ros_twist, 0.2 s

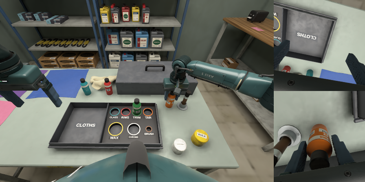R 531 -184 67, 0 0 -100, 1 100 0, 47. L 339 303 260, 0 0 -100, 0 100 0, 110. Base. Head 0 45. Camera 111 0 539, 71 0 -71, 0 -100 0

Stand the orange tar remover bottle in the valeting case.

right_twist: {linear: {x: 0.000, y: 0.000, z: 0.000}, angular: {x: 0.00, y: 0.00, z: 0.00}}
right_gripper: {position: 0.043}
left_twist: {linear: {x: 0.000, y: 0.000, z: 0.000}, angular: {x: 0.00, y: 0.00, z: 0.00}}
left_gripper: {position: 0.110}
cmd_vel: {linear: {x: 0.000, y: 0.000}, angular: {z: 0.00}}
head: {pan: 0.00, tilt: 0.00}
